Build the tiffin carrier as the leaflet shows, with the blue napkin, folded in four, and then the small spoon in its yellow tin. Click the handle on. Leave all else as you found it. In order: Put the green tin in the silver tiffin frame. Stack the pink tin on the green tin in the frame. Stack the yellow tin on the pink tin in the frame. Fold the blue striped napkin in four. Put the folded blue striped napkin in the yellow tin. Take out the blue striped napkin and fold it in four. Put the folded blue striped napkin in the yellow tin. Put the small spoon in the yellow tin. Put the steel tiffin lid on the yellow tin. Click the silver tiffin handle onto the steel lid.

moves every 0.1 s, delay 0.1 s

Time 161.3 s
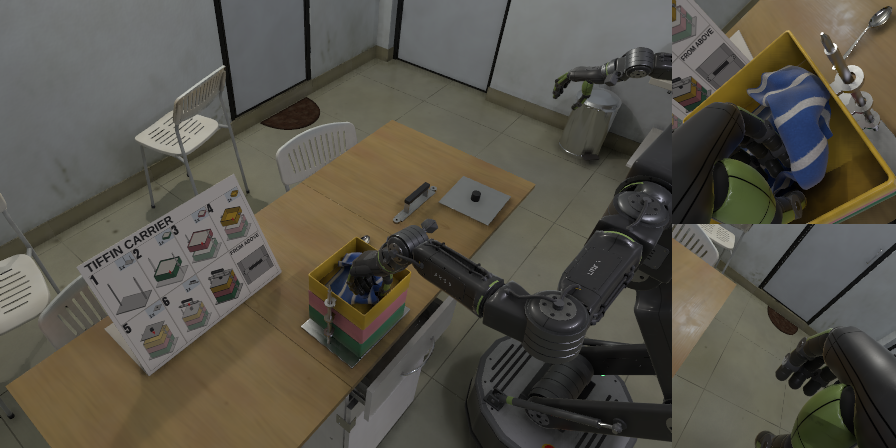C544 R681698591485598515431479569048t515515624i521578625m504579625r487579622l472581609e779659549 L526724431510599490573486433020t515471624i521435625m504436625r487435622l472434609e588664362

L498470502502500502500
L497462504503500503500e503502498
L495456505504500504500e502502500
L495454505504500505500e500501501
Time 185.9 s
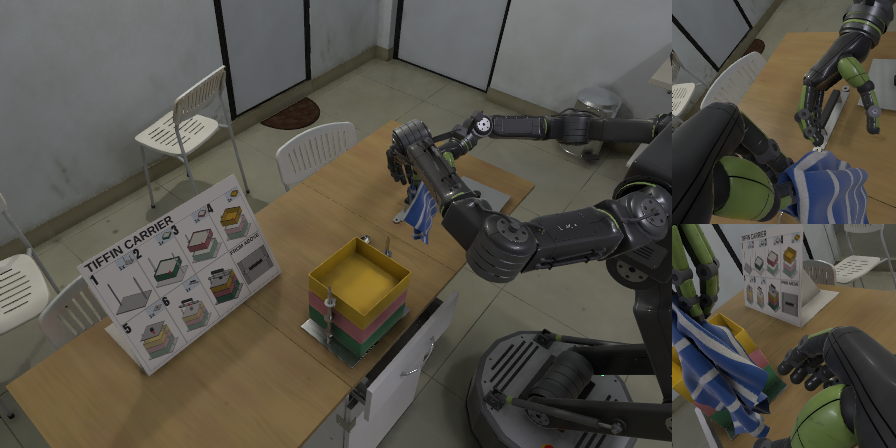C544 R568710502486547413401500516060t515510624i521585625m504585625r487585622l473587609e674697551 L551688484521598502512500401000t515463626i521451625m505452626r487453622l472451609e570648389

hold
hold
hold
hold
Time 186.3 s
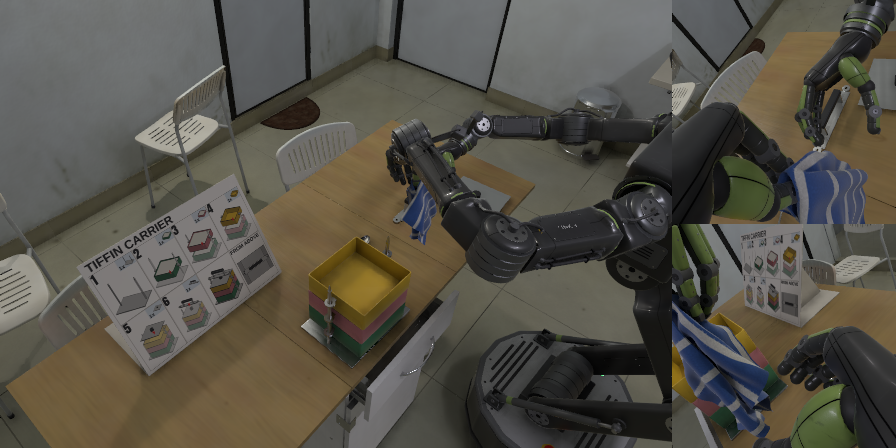C544 R568710502486547413401500516060t515510624i521585625m504585625r487585622l473587609e674697551 L551689484521598502512500401000t515463626i521451625m505452626r487453622l472451609e570648389

hold
hold
hold
hold
hold
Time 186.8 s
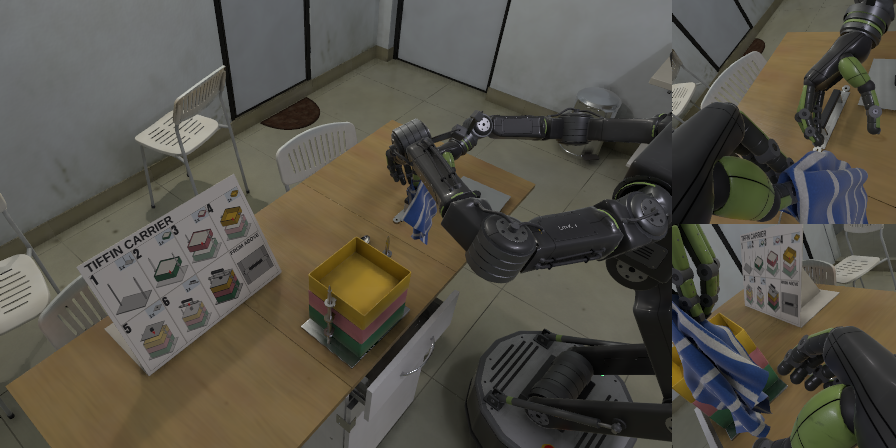C544 R568710502486547413401500516060t515510624i521585625m504585625r487585622l473587609e674697551 L551689484521598502512500401000t515463626i521451625m505452626r487453622l472451609e570648389

hold
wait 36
R502504498499500500500t500509500i500490500m500490500r500490500l499490500
R502509495498500500500t500512500i500488500m500488500r500488500l499488500
R502512494497500501500t500511500i500488500m500488500r500488500l500489500
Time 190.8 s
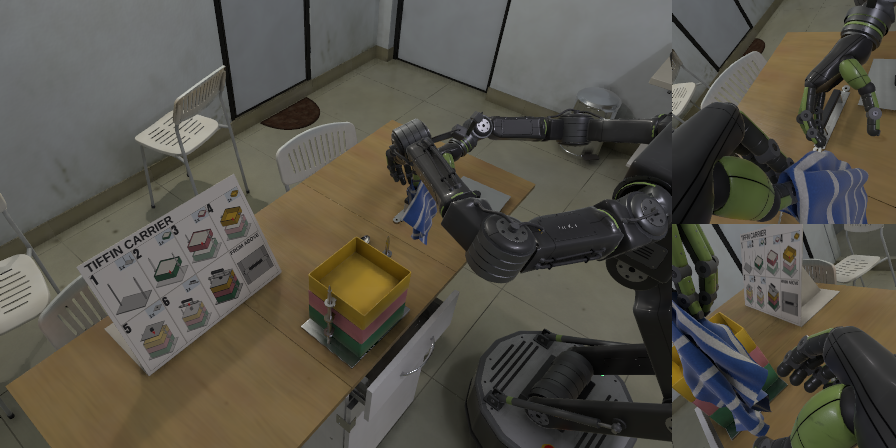C544 R568712501486545412401500516046t515516625i521577625m504577626r487577622l472579609e674699551 L551689484521598502512500401000t515463626i521451625m505452626r487453622l472451609e570648389

R502511494496500501500t500500499i500499500m500499500r500495500
R502511493t500506499i500497500m500498500r500496500l500496500
R502510492498500501500t500503500i500497500m500497500
R501508491t500503500
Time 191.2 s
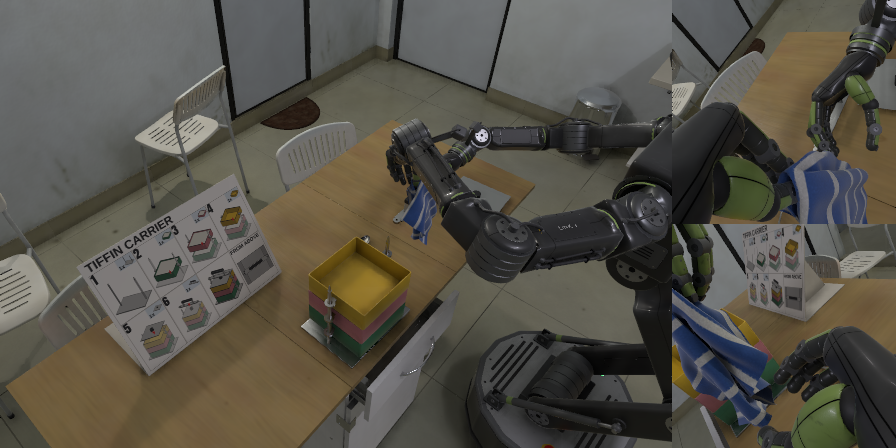C544 R568717498486541410401500515034t515523624i521572625m504572625r487570622l472573609e675703548 L551689484521598502512500401000t515463626i521451625m505452626r487453622l472451609e570648389

R500506489499500500500i500499500m500499500
R500504487t501508498i500495499m500497499
R500504487t500502500i500499500m500499500
R499504488t500508499i500496499m500497499
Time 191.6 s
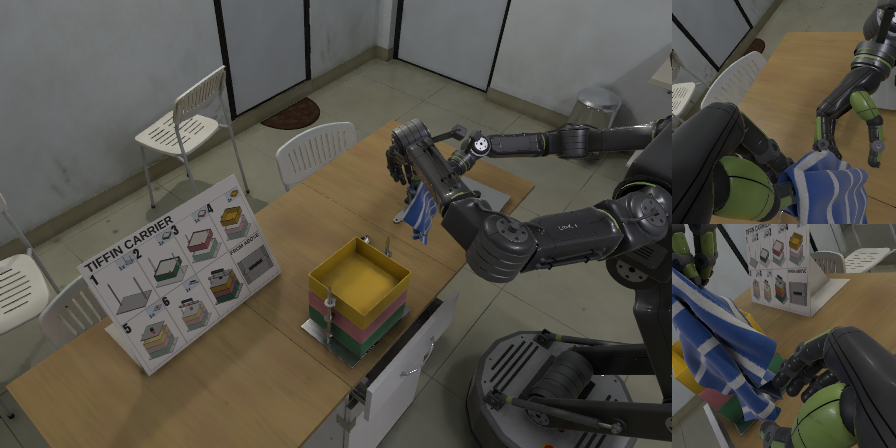C544 R568720493486541410401500515026t516527623i521567625m504569625r487570622l472572609e674705545 L551689484521598502512500401000t515463626i521451625m505452626r487453622l472451609e570648389

R499504489t499496501i500502500m500501500
R501502493t500497501i500502501
Rt500496501
hold
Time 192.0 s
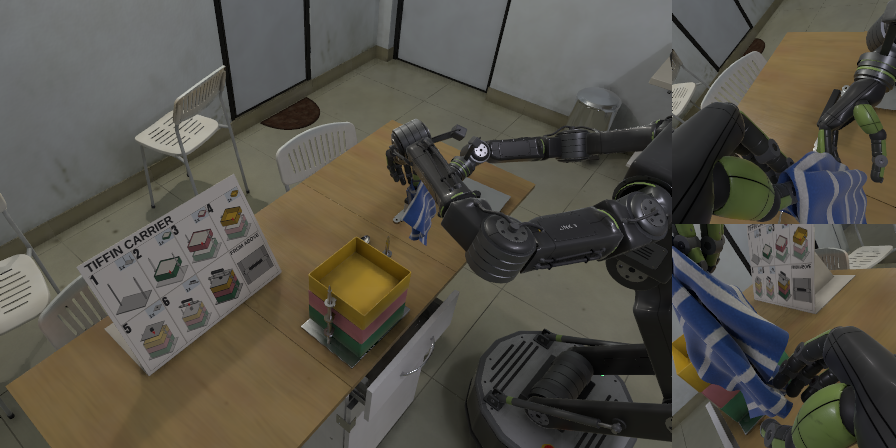C544 R567721490486541410401500515030t515525624i521570626m504569625r487570622l472572609e673706544 L551689484521598502512500401000t515463626i521451625m505452626r487453622l472451609e570648389

hold
hold
R501499500
hold
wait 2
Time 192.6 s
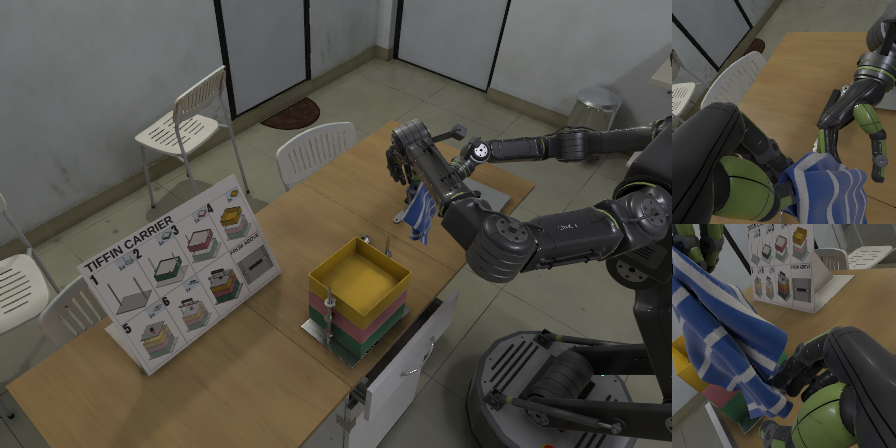C544 R567721490486541410401500515030t515525624i521570626m504570625r487570622l472572609e673706544 L551689484521598502512500401000t515463626i521451625m505452626r487453622l472451609e570648389

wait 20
R501499499
R501500498t500505500i500493499m500496500r500495500l500495500
R501500498
Rt500505500i500494500m500496500r500494500l500495500
Rt500504500i500496500m500496500r500494500l500495500
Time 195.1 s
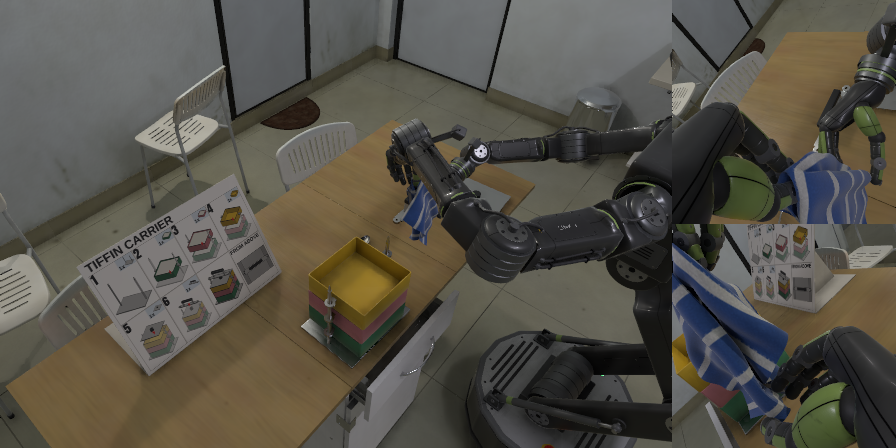C544 R567722489486541410401500515020t515529624i521563625m504566625r487565622l472567609e673706543 L551689484521598502512500401000t515463626i521451625m505452626r487453622l472451609e570648389

Rt500504500i500496500m500496500r500494500l500495500
Rt500504500i500495500m500496500r500494500l500495500
Rt500504500i500495500m500496500r500494500l500495500
Rt500504500i500495500m500496500r500494500l500495500
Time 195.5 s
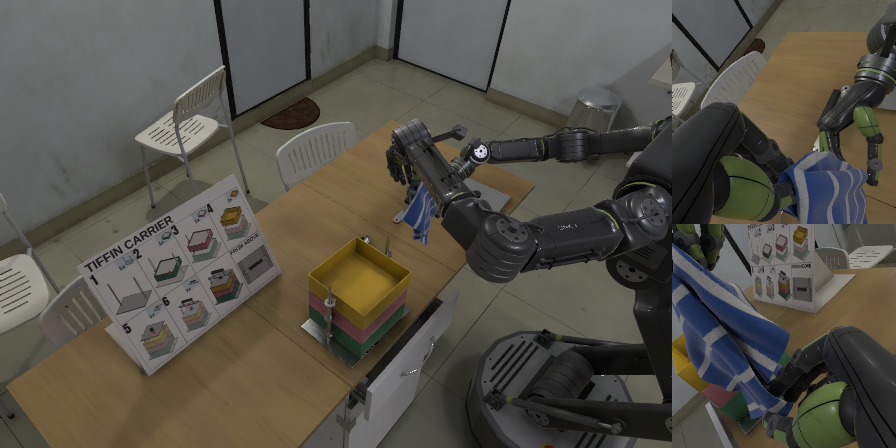C544 R567722489486541410401500515011t515534624i521558625m504561625r487557622l472561609e673706543 L551689484521598502512500401000t515463626i521451625m505452626r487453622l472451609e570648389

Rt500504500i500495500m500496500r500494500l500494500
Rt500504500i500495500m500496500r500494500l500494500
Rt500504500i500495500m500496500r500494500l500494500
Rt499505500i500494499m500495500r500495500l500494500
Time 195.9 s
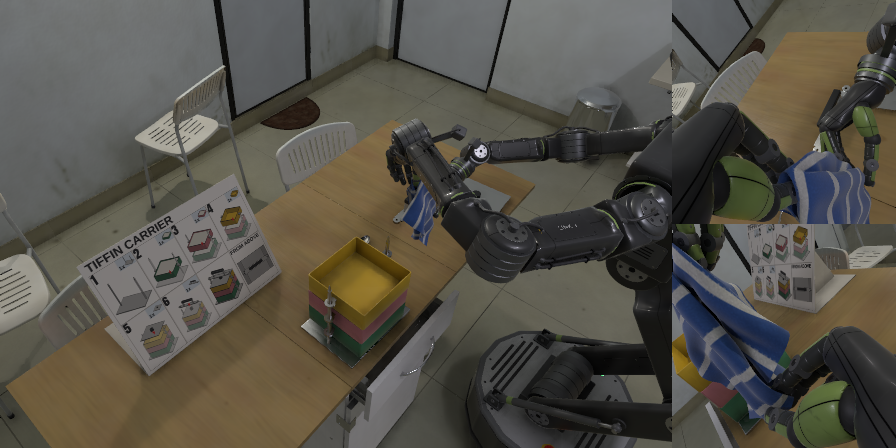C544 R567722489486541410401500515002t516538625i521553626m504556625r487550622l472554609e673706543 L551689484521598502512500401000t515463626i521451625m505452626r487453622l472451609e570648389

Rt499505500i500494499m500495500l500495500
Rt500507499m500495500
Rt500506499m500495500
Rt500504499i499497499m500494500
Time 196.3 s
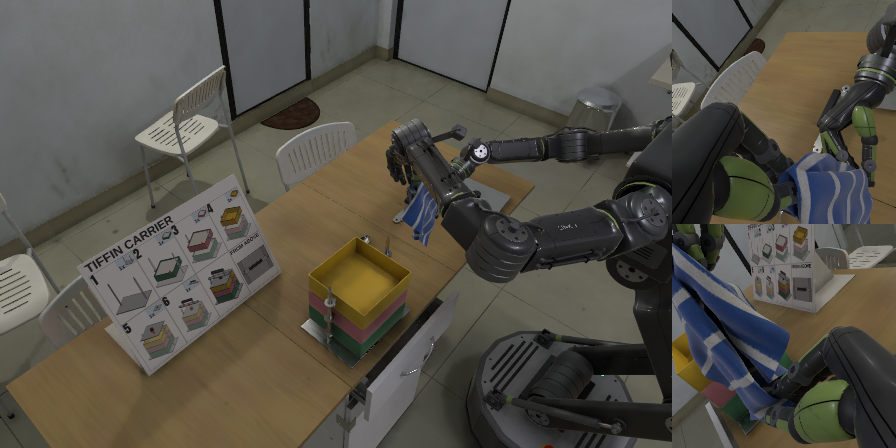C544 R567722489486541410401500515000t514537626i522551626m504552626r487547622l472549609e673706543 L551689484521598502512500401000t515463626i521451625m505452626r487453622l472451609e570648389

Rt501509497i499494498m500498499
Rt502517494i498490496m500497497
Rt503524491i498487495m501496496
Rt503525491i498486494m501495497
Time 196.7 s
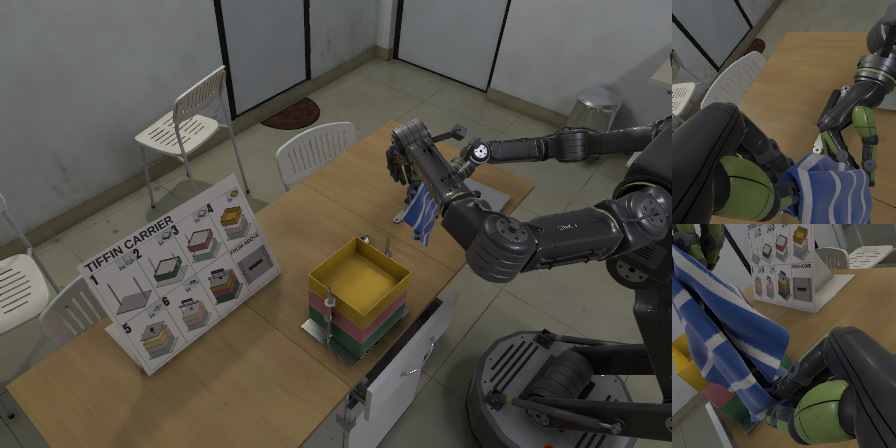C544 R567722489486541410401500515000t514538625i521551626m504551625r487547622l472549609e673706543 L551689484521598502512500401000t515463626i521451625m505452626r487453622l472451609e570648389

hold
hold
hold
Ri495488495
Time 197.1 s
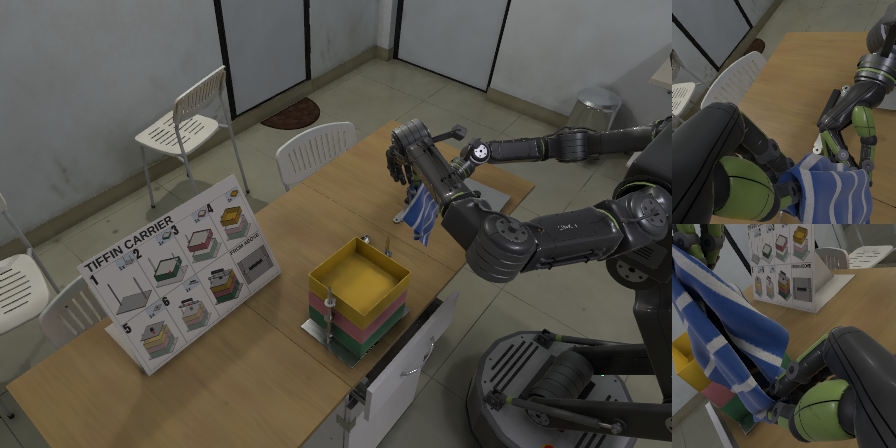C544 R567722489486541410401500515000t514541625i525549625m504552626r487547622l472549609e673706543 L551689484521598502512500401000t515463626i521451625m505452626r487453622l472451609e570648389

hold
hold
hold
hold
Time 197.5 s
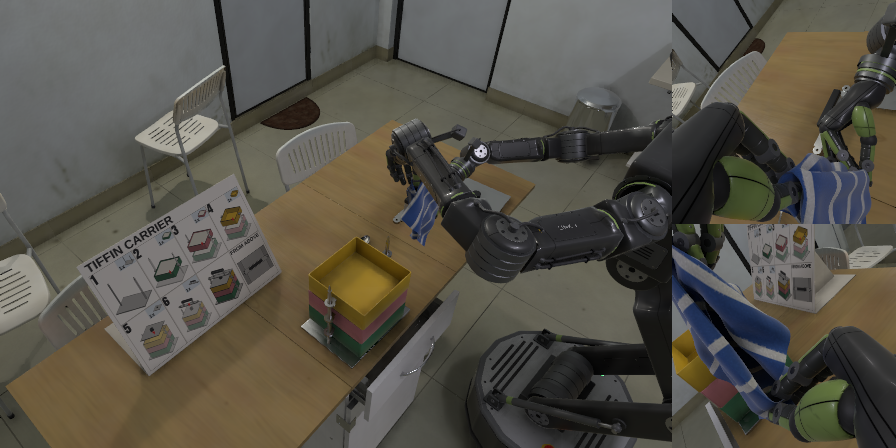C544 R567722489486541410401500515000t513540625i522550626m504552626r487547622l472549609e673706543 L551689484521598502512500401000t515463626i521451625m505452626r487453622l472451609e570648389

hold
hold
hold
hold
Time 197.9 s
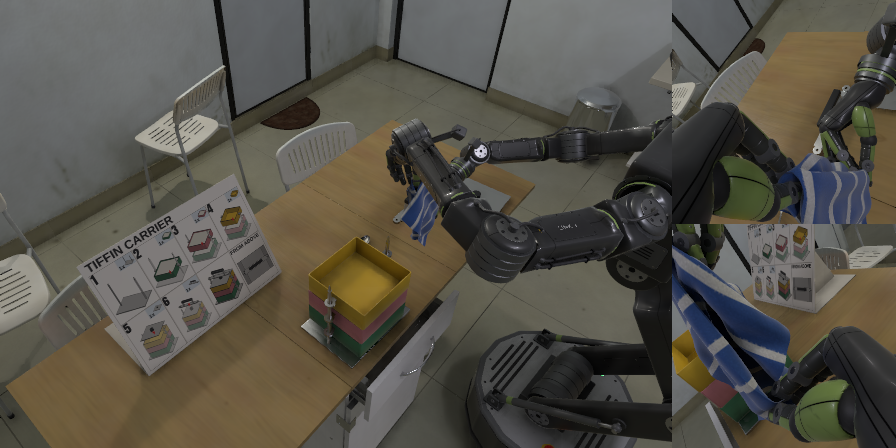C544 R567722489486541410401500515000t513540625i522550626m504552626r487547622l472549609e673706543 L551689484521598502512500401000t515463626i521451625m505452626r487453622l472451609e570648389

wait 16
R502497506504503498500 L498508502500495500500
R502496513509506496500e501478519 L494517504500489500500
R502496517512508494500e500469523 L494519505500488500500
R502497518513508494500e498468520 L494516505500489501500
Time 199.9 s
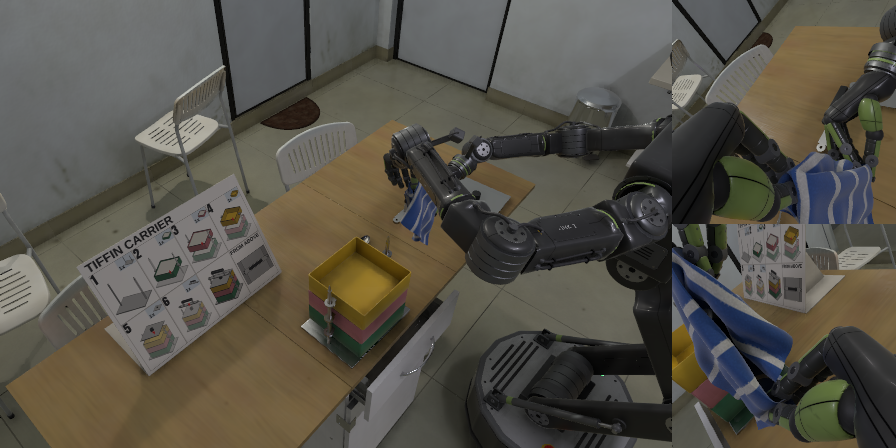C544 R567722493483549414402503521000t513540625i522550626m504552626r487547622l472549609e673698550 L549693485521598505522500403000t515463626i521451625m505452626r487453622l472451609e570650389

R502496519514508494500 L495516504500489500500
R502496519514509493500 L495516504500489500500
R502496518514509493500 L495516504500489501500
R502497517513509493500 L495516504500489501500e499498503
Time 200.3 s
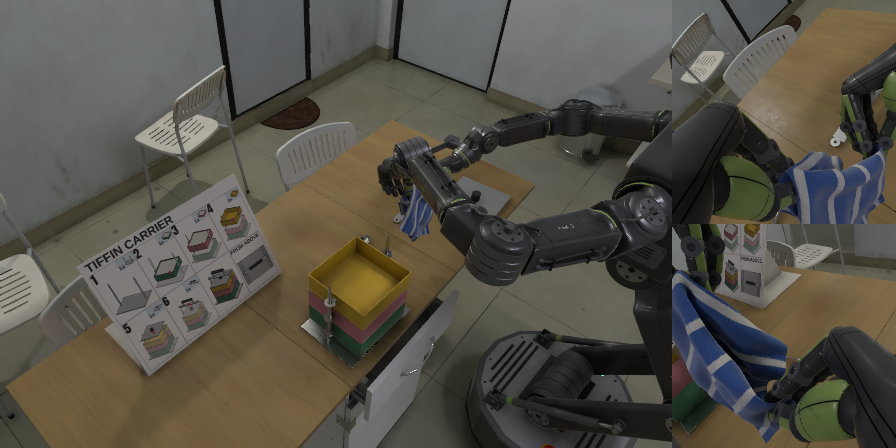C544 R567721502479567429406506534000t513540625i522550626m504552626r487547622l472549609e672686556 L546701487520598508538499407000t515463626i521451625m505452626r487453622l472451609e570651390

R502497518513509494500 L495516504500489500500
R502497518514509494500 L495515505500489500500
R502497517514509493500 L495516505500489500500
R501496516514509493500 L494516504500489501500
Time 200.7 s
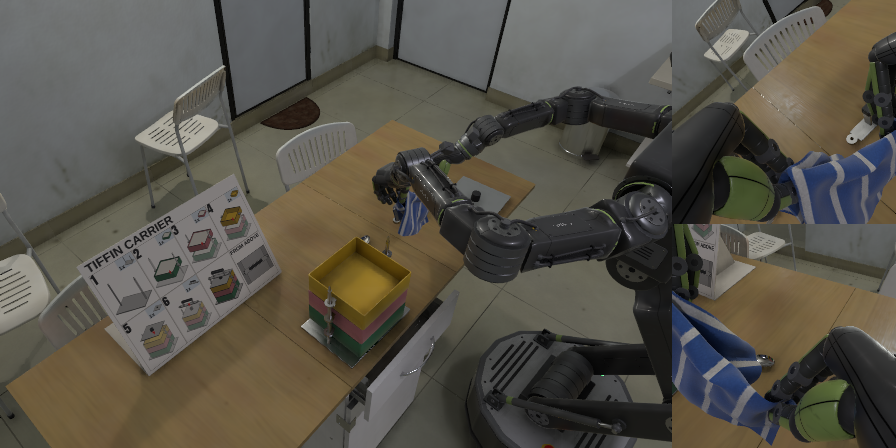C544 R567722510477582447412507548000t513540625i522550626m504552626r487547622l472549609e670679556 L543708489519598511552499415000t515463626i521451625m505452626r487453622l472451609e569650392

R501497517514508493500 L494516503500489501500
R501497518513508493500 L495516504500490501500e497506506
R502498518513509493500 L496514505500490500500e496508508
R502498517514509494500 L496513504500491500500e497504507
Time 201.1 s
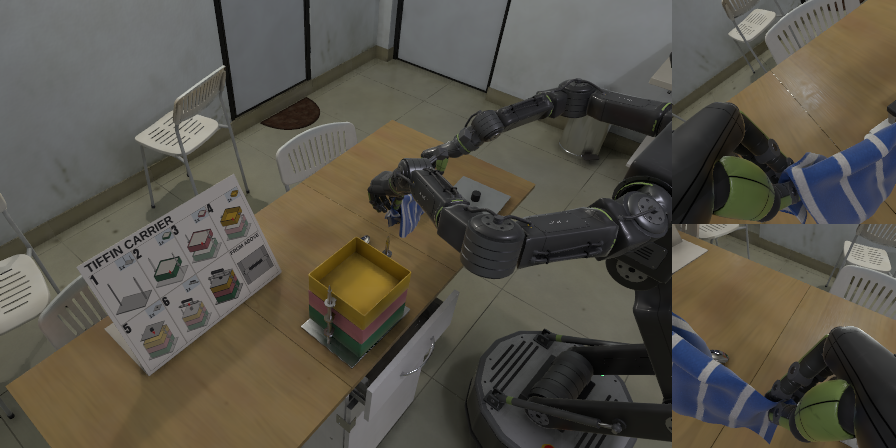C544 R567721519481592467420505559000t513541625i522550626m504552626r487547622l472549609e666672554 L540716491516598513565500424000t515463626i521451625m505452626r487453622l472451609e568653394

R501497515512507495500 L496511503500492501500
R501498513510506495500 L497510502500493501500
L500505502
hold
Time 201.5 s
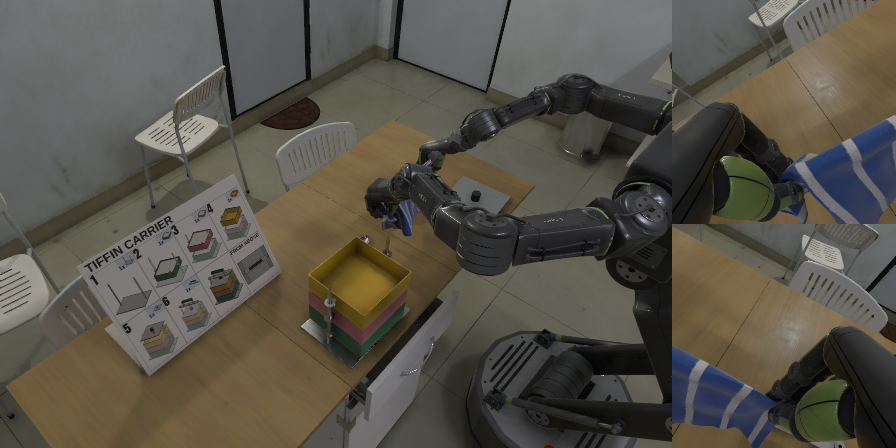C544 R567721525486598484426500568000t513541625i522550626m504552626r487547622l472549609e662668551 L538721493515598515573500431000t515463626i521451625m505452626r487453622l472451609e567653397

R502499501
hold
hold
hold
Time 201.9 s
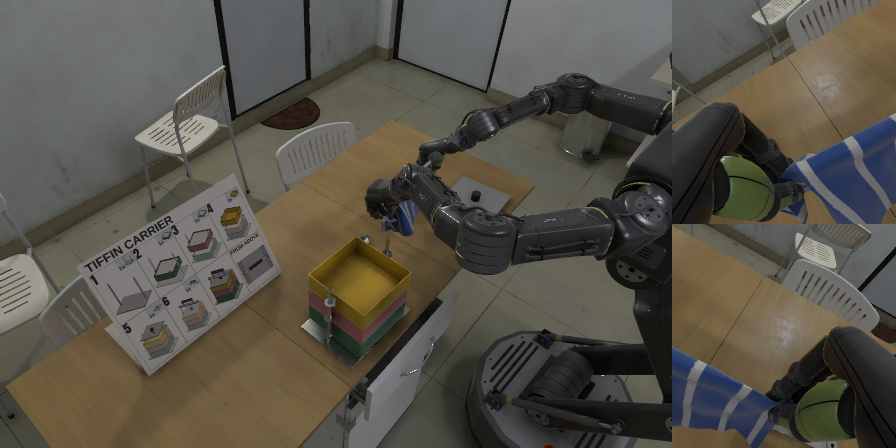C544 R568721526486598484426500568000t513541625i522550626m504552626r487547622l472549609e662669551 L538721493514598515573500432000t515463626i521451625m505452626r487453622l472451609e567653397

hold
hold
L501499500
hold
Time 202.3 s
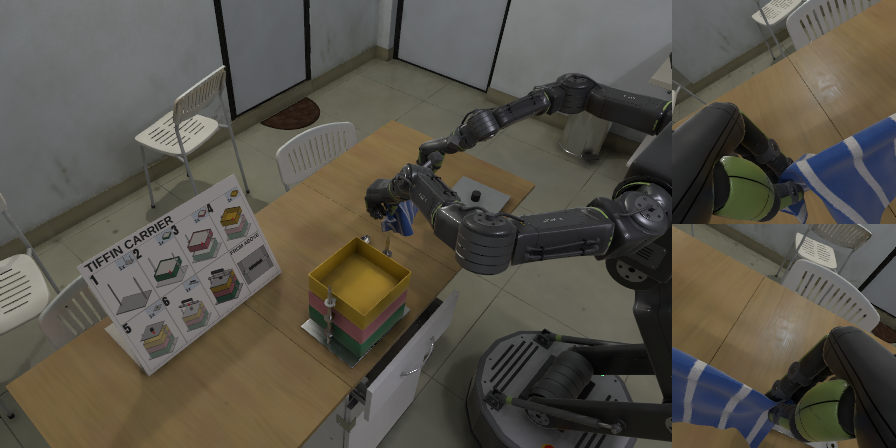C544 R567721526486598484426500568000t513541625i522550626m504552626r487547622l472549609e662669551 L538721493514598515573500432000t515463626i521451625m505452626r487453622l472451609e567653397

hold
hold
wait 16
R501502501497500503500e503501503 L502500500496499503500
R501506502494500506500 L502502501492499507500
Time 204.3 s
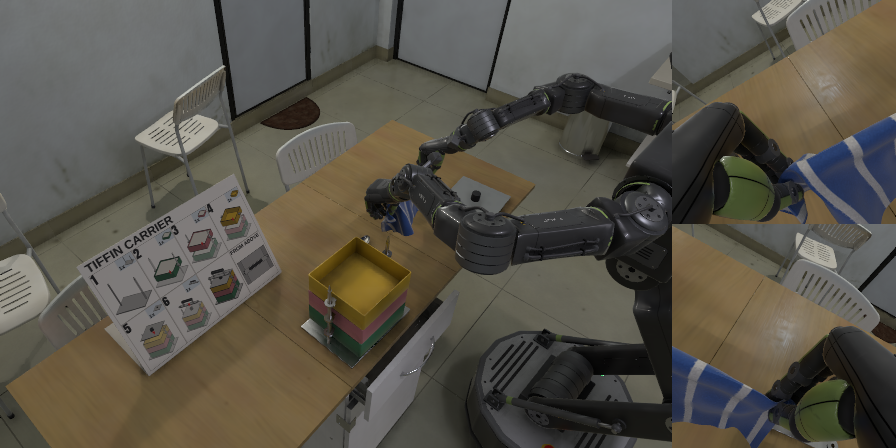C544 R567721526485598484426500568000t513541625i522550626m504552626r487547622l472549609e663669551 L538721493514598515573500432000t515463626i521451625m505452626r487453622l472451609e567653398

R502506503494500506500 L503503503489500510500
R502505502495500505500 L503503504488500511500
R502504501495500505500 L502503503488500512500
R502503501495500505500 L502504501487500512500e496501521
